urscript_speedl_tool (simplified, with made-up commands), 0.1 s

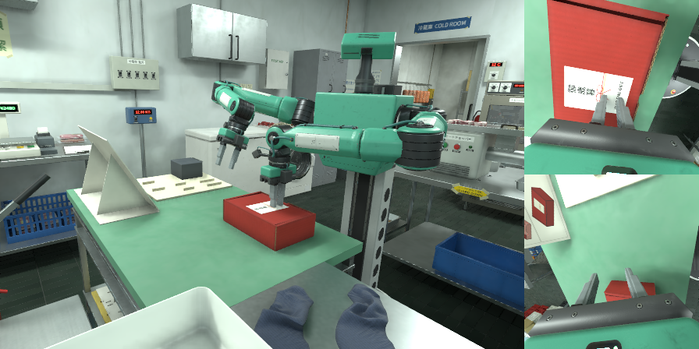R -125 265 1116, -27 93 -24, 71 37 60, 50. L 59 341 931, -1 100 0, 77 1 64, 19. Base. Camera 427, 1 26 97, 100 -4 0

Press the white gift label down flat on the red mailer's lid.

right: speedl(in_tool([0.000, 0.000, 0.000, 0.00, 0.00, 0.00]), a=5)
right: rq_move(139)
left: speedl(in_tool([0.000, 0.000, 0.000, 0.00, 0.00, 0.00]), a=5)
left: rq_move(211)
set_base([0.000, 0.000, 0.00])
